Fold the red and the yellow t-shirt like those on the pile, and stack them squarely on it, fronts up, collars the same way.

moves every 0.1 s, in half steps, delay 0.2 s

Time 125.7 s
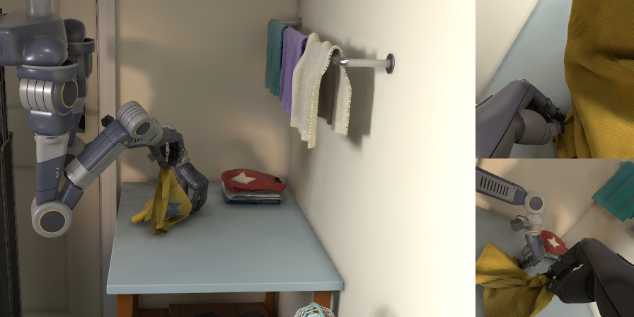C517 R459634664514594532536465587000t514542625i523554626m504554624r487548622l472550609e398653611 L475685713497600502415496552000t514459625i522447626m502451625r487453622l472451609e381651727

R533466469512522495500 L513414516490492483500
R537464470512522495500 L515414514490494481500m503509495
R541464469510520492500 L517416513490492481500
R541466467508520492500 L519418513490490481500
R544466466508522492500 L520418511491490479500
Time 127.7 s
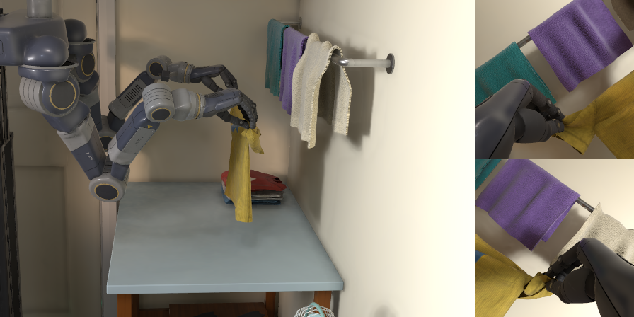C517 R513597632567569528564428527000t514543624i523554626m504555625r487548622l472550609e427639640 L503598722571570487431572512000t515457625i522446627m503450626r487453622l472451609e401640751

L498498500
hold
hold
hold
hold
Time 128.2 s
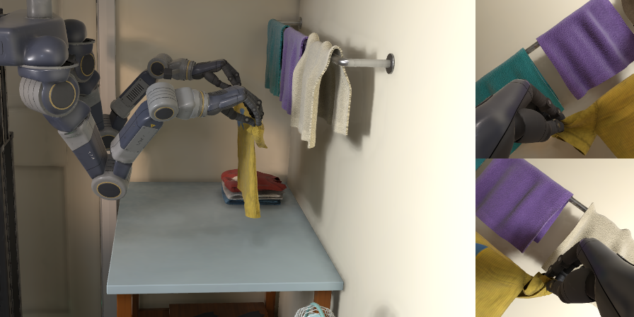C517 R515595631569567526563426524000t514543624i523554626m504555625r487548622l472550609e428638641 L505594723574566489434575510000t515457625i522446627m503450626r487453622l472451609e403639751

hold
hold
hold
hold
hold
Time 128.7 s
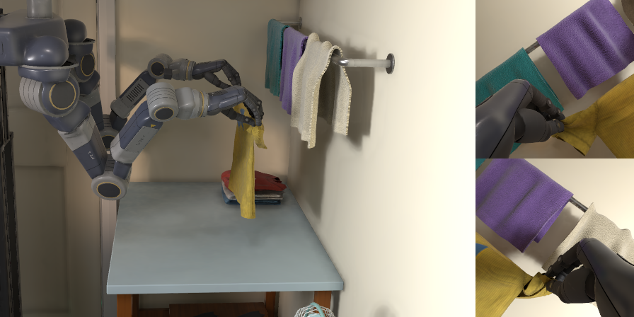C517 R515595631569567527563426524000t514543624i523554626m504555625r487548622l472550609e428638641 L505595723574566489434575510000t515457625i522446627m503450626r487453622l472451609e403639751

hold
hold
hold
hold
hold
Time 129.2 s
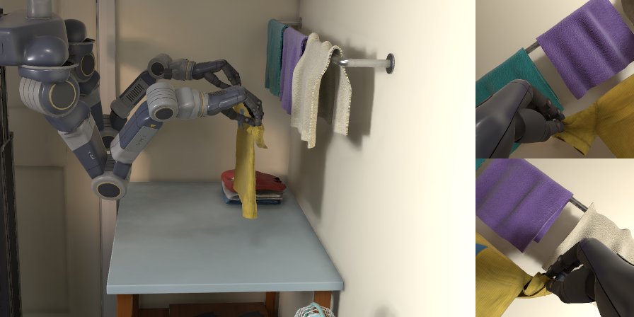C517 R515595631569567526563426524000t514543624i523554626m504555625r487548622l472550609e428638641 L505595723574566489434575510000t515457625i522446627m503450626r487453622l472451609e403639751

hold
hold
hold
hold
hold
hold
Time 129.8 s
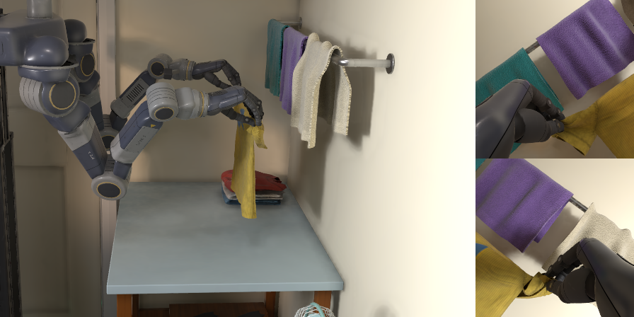C517 R515595631569567526563426524000t514543624i523554626m504555625r487548622l472550609e428638641 L505595723574566489434575510000t515457625i522446627m503450626r487453622l472451609e403639751

hold
hold
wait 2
R511506499 L510506501
R523516500 L524516502501500502500
R537528501500500502500e502498500 L536526503501500504500
